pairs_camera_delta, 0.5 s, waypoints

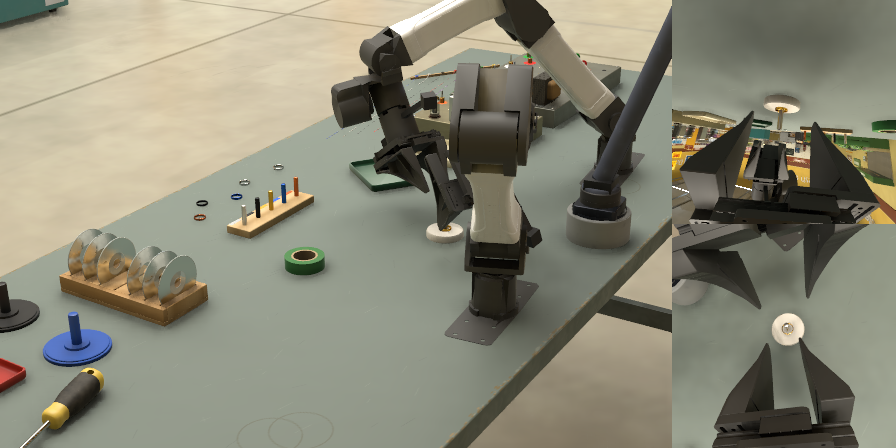R 161 -66 1814, 32 94 -16, -86 21 -47, 38. L 199 -7 1759, -38 41 83, -85 20 -49, 75. Camera 759, -3 -91 -41

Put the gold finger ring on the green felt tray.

R: position x=+7 y=+41 z=+7 rotation rx=+0.4 ry=+2.0 rz=-1.8 grip=+1 | L: position x=-19 y=+14 z=+41 rotation rx=+1.2 ry=-0.8 rz=-1.6
